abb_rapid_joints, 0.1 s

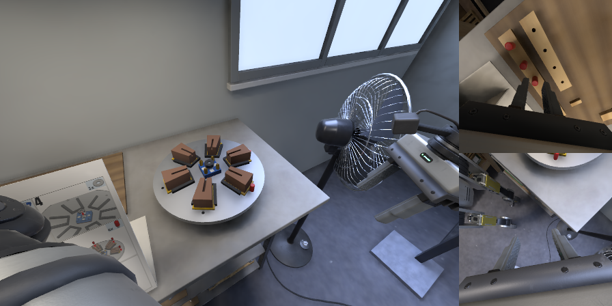R joints 116 42 -114 105 -56 69 121, 408 -114 1077, -12 32 -94, 93 36 0, 60. L joints 37 134 -106 96 -42 40 33, -9 634 955, 0 -1 -100, 98 19 0, 26. Torso joints 470. Base. Head 28 41. Camera 115 40 1352, 67 36 -65, 47 -88 0
T_ROB_R: MoveAbsJ [115.9,42.3,-113.9,104.9,-55.9,68.7,121.3], vmax, fine, tool0;
T_ROB_R: g_MoveTo 60.4;
T_ROB_L: MoveAbsJ [37.0,134.4,-105.6,96.2,-41.6,40.1,33.1], vmax, fine, tool0;
T_ROB_L: g_MoveTo 25.6;
Set_torso [469.8];
Set_base [0.0,0.0,0.0];
Set_head [28.1,40.6];

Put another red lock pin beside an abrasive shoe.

T_ROB_L: MoveAbsJ [36.6,134.4,-105.5,96.6,-41.8,39.5,33.6], vmax, fine, tool0;
Set_head [28.0,40.5];
